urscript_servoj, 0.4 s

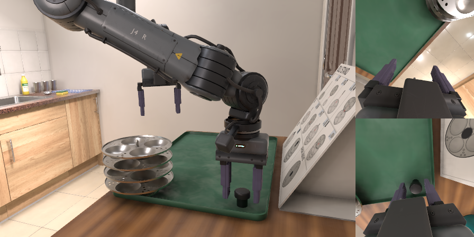R joints 21 5 -20 47 -27 -64 -47, 485 -174 31, -1 0 -100, 100 -3 -1, 50. L joints -15 15 -43 111 -12 -90 -6, 219 48 151, 0 1 -100, -89 -46 0, 94. Torso joints 696. Base. Camera 549 -706 308, -33 92 -22, 94 33 -4
servoj([0.3719, 0.0873, -0.3463, 0.8267, -0.4748, -1.1138, -0.8163]) # right
rq_move(120) # right
servoj([-0.2630, 0.2546, -0.7463, 1.9329, -0.2090, -1.5739, -0.1058]) # left
rq_move(0) # left
set_torso([0.696])
set_base([0.000, 0.000, 0.0000])

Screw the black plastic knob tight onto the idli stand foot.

rq_move(229) # right
